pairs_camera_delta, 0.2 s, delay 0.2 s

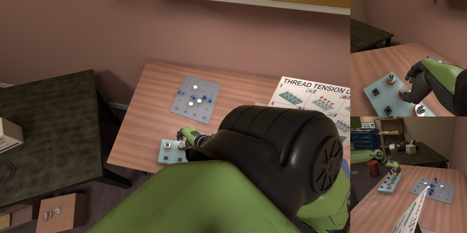R 32 121 723, -27 52 81, -29 -85 45, 34, tips 14 22 124, 24 71 125, 6 71 125, -10 40 66. Base. Head -40 62. Camera 785, 0 -47 -88

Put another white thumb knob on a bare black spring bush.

position x=-10 y=-67 z=+10 rotation rx=+0.7 ry=+5.3 rz=+4.1 grip=+1 thumb thumb_x=+0 thumb_y=+0 thumb_z=+0 index index_x=+0 index_y=+0 index_z=+0 middle middle_x=+0 middle_y=+0 middle_z=+0 ring ring_x=+0 ring_y=+0 ring_z=+0 | base forward=+0 left=+0 turn_left=+0.0 | head pan=+0.1 tilt=+0.0
